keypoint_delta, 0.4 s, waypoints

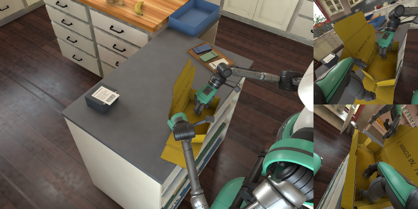R 224 994 818, -4 100 4, -77 -1 -64, 40, tips 14 18 124, 23 73 125, 6 74 125, -10 40 66, -22 39 60. L 117 895 631, 25 96 16, 31 8 -95, 81, tips 15 1 124, 24 -95 126, 6 -95 125, -10 -40 66, -21 -39 60. Base. Camera 1871, 0 76 65, 100 0 0

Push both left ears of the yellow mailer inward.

R501515501499500497506501503t502502500i501503501m500500500r500500500l500500500 L470528475558473535527486512t500500500i500500500m500500500l501500500 B500500500
